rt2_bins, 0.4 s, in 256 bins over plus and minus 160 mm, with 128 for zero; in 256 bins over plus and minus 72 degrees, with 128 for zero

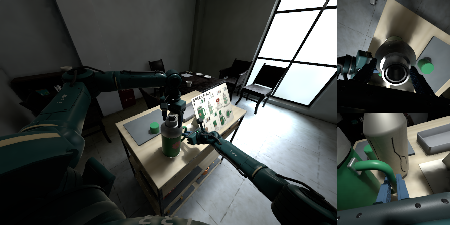R 564 234 947, 26 83 -49, 95 -30 -1, 14. L 469 266 1094, 1 0 -100, 5 100 0, 76. Base. Head 33 35. Camera 103 48 1446, 69 45 -58, 55 -84 0

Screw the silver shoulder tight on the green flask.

0 128 128 128 128 128 128 254 128 128 140 128 128 128 78 128 128 128 128 128
